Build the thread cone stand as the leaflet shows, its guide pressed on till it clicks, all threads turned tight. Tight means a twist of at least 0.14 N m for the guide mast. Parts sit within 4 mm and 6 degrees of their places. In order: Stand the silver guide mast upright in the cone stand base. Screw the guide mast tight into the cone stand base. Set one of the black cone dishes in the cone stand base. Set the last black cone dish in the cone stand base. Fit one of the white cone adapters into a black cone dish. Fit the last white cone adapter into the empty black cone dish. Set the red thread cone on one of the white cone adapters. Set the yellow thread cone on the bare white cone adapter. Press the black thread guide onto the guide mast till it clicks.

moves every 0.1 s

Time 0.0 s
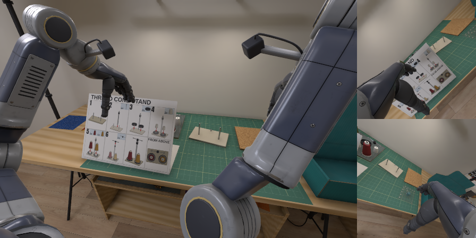C530 R555544328500600500539500592096t515488623i521606624m504606625r487607622l472604602e513557282 L451546360500600500461500408096t515512623i521394624m504394625r487393622l472396602e399553308 E523529

R501500498 L501499498
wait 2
Re499500500 L500500499e499500500
hold
Re498500500 Le498499499
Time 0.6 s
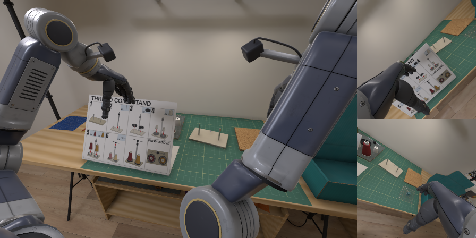C530 R555545328500600500539500592096t515488623i521606624m504606625r487607622l472604602e513558282 L451548360500600500461500408096t515512623i521394624m504394625r487393622l472396602e399554308 E523529

R500500499
Re497499499 Le498498499
Re497499499 Le498499499
Re497499499 Le498498499
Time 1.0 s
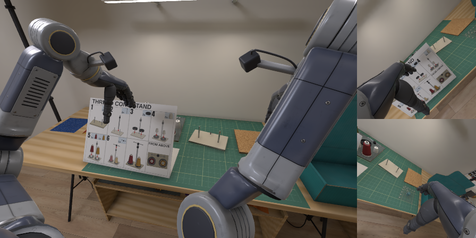C530 R555550329500600500539500592096t515488623i521606624m504606625r487607622l472604602e512562282 L451552360500600500461500408096t515512623i521394624m504394625r487393622l472396602e398558307 E523529

Re497499499 Le497498498
R501500498e496498498 Le497498498
Re497499498 Le497497498
Re498499498 Le497497497
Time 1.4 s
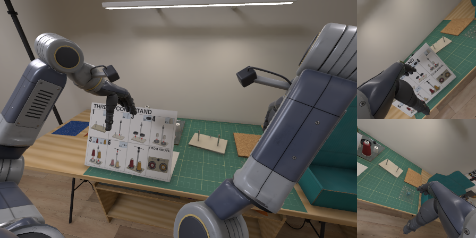C530 R555555328500600500539500592096t515488623i521606624m504606625r487607622l472604602e511566281 L451558360500600500461500408096t515512623i521394624m504394625r487393622l472396602e396562306 E523529

Re497498497 Le498497497
Re497498496 Le498497496
Re497497496 Le498496495
Re497497495 Le498496495
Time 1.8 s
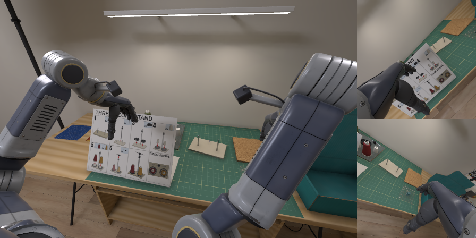C530 R555565328500600500539500592096t515488623i521606624m504606625r487607622l472604602e510574280 L451567360500600500461500408096t515512623i521394624m504394625r487393622l472396602e395570305 E523529

Re497497494 Le498496495
Re498497494 Le498496494
Re498497494 Le499496494
Re498497493 Le499496494
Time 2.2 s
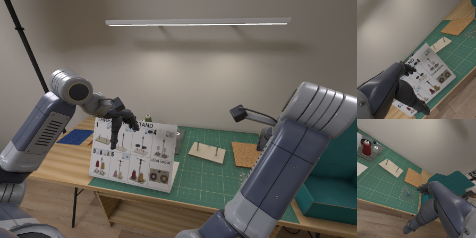C530 R555574328500600500539500592096t515488623i521606624m504606625r487607622l472604602e509582277 L451577360500600500461500408096t515512623i521394624m504394625r487393622l472396602e394577302 E523529

Re498496493 Le499496493
Re498496493 Le500496493
Re499496492 Le500496493
Re499496492 Le500495493
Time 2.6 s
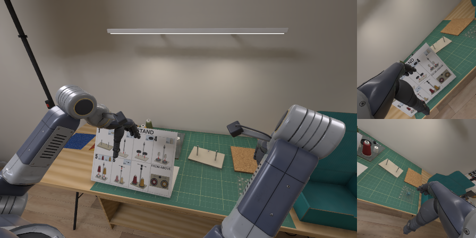C530 R555583328500600500539500592096t515488623i521606624m504606625r487607622l472604602e508590274 L451586360500600500461500408096t515512623i521394624m504394625r487393622l472396602e394584299 E523529

Re499496492 Le501495493
Re500496492 Le501495493
Re500495491 Le501495492
Re500494490 Le502495492
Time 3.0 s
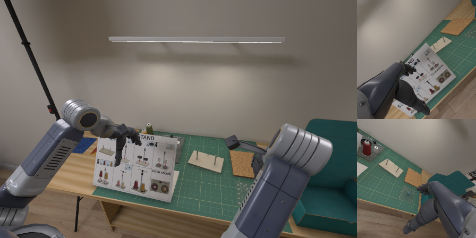C530 R555592328500600500539500592096t515488623i521606624m504606625r487607622l472604602e508596270 L451594360500600500461500408096t515512623i521394624m504394625r487393622l472396602e395590296 E523529

Re500494490 Le502494491
Re500494490 Le502494491
Re501494490 Le502494491
Re501494490 Le502494492
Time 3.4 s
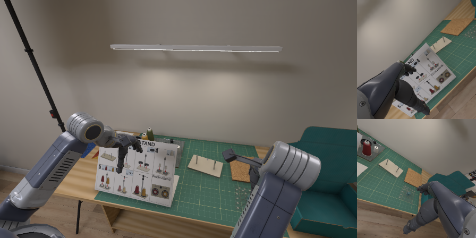C530 R555601328500600500539500592096t515488623i521606624m504606625r487607622l472604602e508603265 L451604360500600500461500408096t515512623i521394624m504394625r487393622l472396602e395597292 E523529

Re501495492 Le502494493
Re501495493 Le502495494
Re501495494 Le502496495
R500498499e501496495 Le502496496
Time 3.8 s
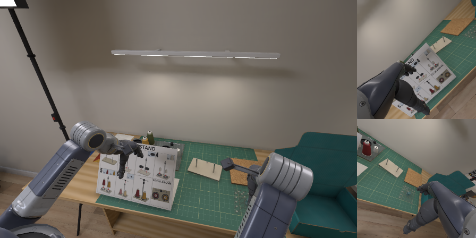C530 R555608328500600500539500592096t515488623i521606624m504606625r487607622l472604602e508607262 L451610360500600500461500408096t515512623i521394624m504394625r487393622l472396602e396601289 E523529

Re502497496 L501498498e502497497
Le502497497
R501499498
hold
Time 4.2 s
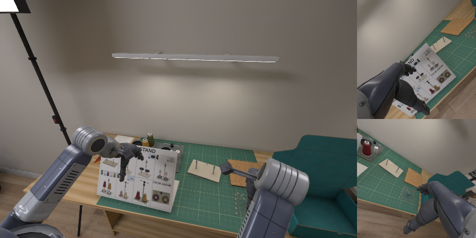C530 R555611329500600500539500592096t515488623i521606624m504606625r487607622l472604602e509609260 L451613360500600500461500408096t515512623i521394624m504394625r487393622l472396602e397603287 E523529

hold
hold
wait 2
R500498499501500500500
R500494502502500501500
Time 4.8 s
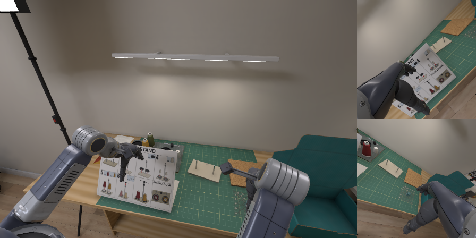C530 R555610329500600501539499592096t515488623i521606624m504606625r487607622l472604602e509609260 L452613360500600500461500408096t515512623i521394624m504394625r487393622l472396602e397603287 E523529

R500488506504500501500e505497505
R500483510506500502500e509499507
R499478512508500503500e512499510
R499472515510500503500e514499513
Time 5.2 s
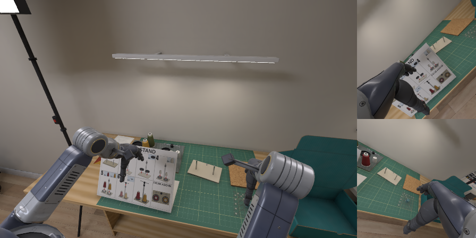C530 R554604334497600509539493592096t515488623i521606624m504606625r487607622l472604602e512609264 L452614360500600500461500408096t515512623i521394624m504394625r487393622l472396602e397604287 E523529

R498467517511500503500e517498516
R497464517512499503500e520497517
R496461516513498503500e523497518
R496459515513498503500e527497518
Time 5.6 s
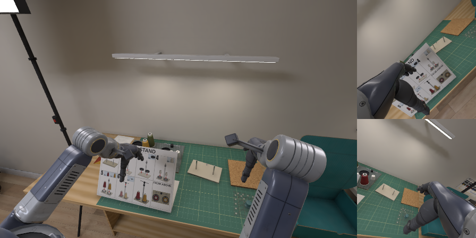C530 R552586343492596528538477589096t515488623i521606624m504606625r487607622l472604602e521608271 L451614360500600500461500408096t515512623i521394624m504394625r487393622l472396602e397603287 E523529

R495460513512497502500e531496518
R493463511510496501500e534495517
R492467509508496501500e537495516
R492473507506496500500e540495514
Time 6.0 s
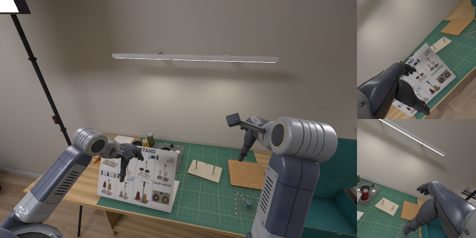C530 R549571349490591540534465587096t515488623i521606624m504606625r487607622l472604602e535606279 L451614360500600500461500408096t515512623i521394624m504394625r487393622l472396602e397603287 E523529

R492480504504496499500e542495511
R493489503502496498500e543494507
R495498502499496498500e544494504
R498506500496497498500e544493502
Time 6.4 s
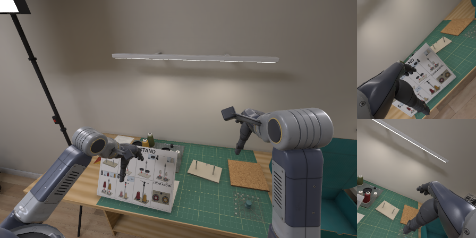C530 R546568351491591540528464589096t515488623i521606624m504606625r487607622l472604602e554603282 L451614360500600500461500408096t515512623i521394624m504394625r487393622l472396602e397603287 E523529

R502514498493499498500e543492499
R505520497491500497500e541492496
R509525496490501497500e539492494
R512529494489503498500e538493491
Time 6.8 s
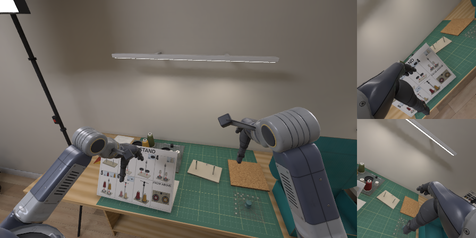C530 R548578350496596527528476593096t515488623i521606624m504606625r487607622l472604602e573599281 L451614360500600500461500408096t515512623i521394624m504394625r487393622l472396602e397603287 E523529

R515530493488504499500e534492490
R516530491489504499500e530493489
R517529490489505499500e526494489
R517526490490505499500e521494491
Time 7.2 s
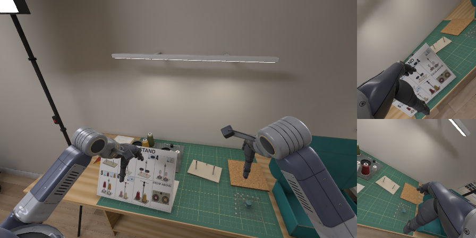C530 R555592346499600510534491594096t515488623i521606624m504606625r487607622l472604602e586597276 L451614360500600500461500408096t515512623i521394624m504394625r487393622l472396602e397604287 E523529

R515521490492504499500e517495492
R512517491493504500500e514496493
R510512493495503500500e510496495
R506507495497502500500e505498497
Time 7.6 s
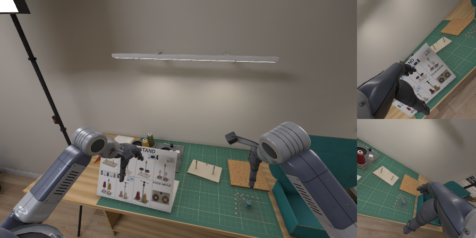C530 R560598343500600501539500592096t515488623i521606624m504606625r487607622l472604602e593595273 L451613360500600500461500408096t515512623i521394624m504394625r487393622l472396602e397603287 E523529

R503503497e502499499
hold
hold
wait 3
R501499497
